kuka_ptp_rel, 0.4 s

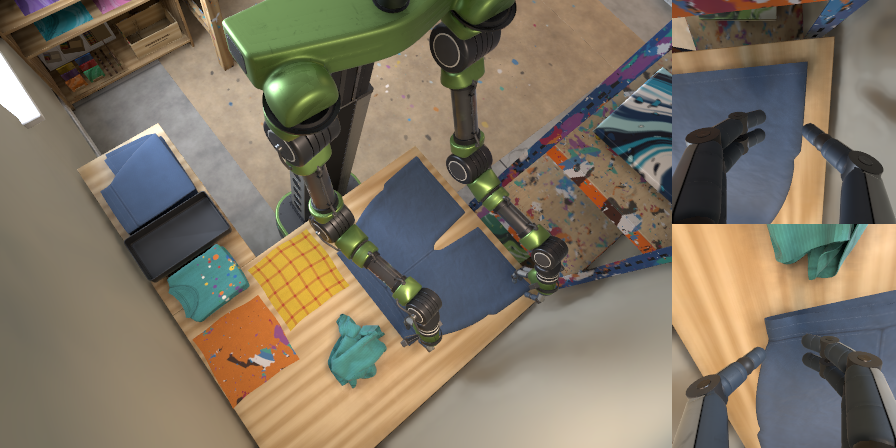R joints -11 12 87 -11 -61 -164, 606 -134 89, 0 -1 -100, -100 5 0, 39, tips 0 -29 146, 12 27 146, -12 28 146. L joints 5 25 68 9 -54 166, 690 255 88, 0 0 -100, 99 -12 0, 40, tips 0 29 145, 12 -28 147, -12 -28 147. Torso joints 708. Base. Camera 453 -452 1399, -21 22 -95, 56 82 7

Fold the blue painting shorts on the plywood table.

R: PTP_REL {A1 0.01, A2 0.08, A3 0.74, A4 0.09, A5 -0.81, A6 -0.19}
R: GRIP(39.4)
L: PTP_REL {A1 0.06, A2 -0.06, A3 0.87, A4 -0.05, A5 -0.81, A6 0.09}
L: GRIP(39.7)
SET_torso({t1 -6.7})
